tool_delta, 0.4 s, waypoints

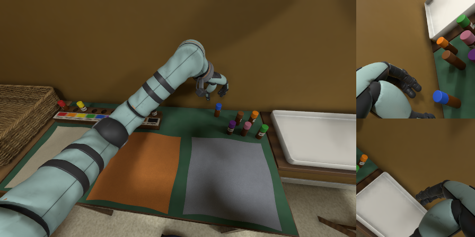R 418 210 128, 0 100 0, 19 0 98, 81, tips 13 -10 103, 18 89 104, 3 90 105. L 116 350 405, 1 99 15, -94 6 -34, 37, tips 13 -14 105, 18 -64 105, 3 -64 105. Base. Head 12 34. Camera 468, -4 76 65, 100 5 0

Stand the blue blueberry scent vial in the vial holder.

R501500500500500500500 L513478548501500499501t500500500i500500500 B500500500
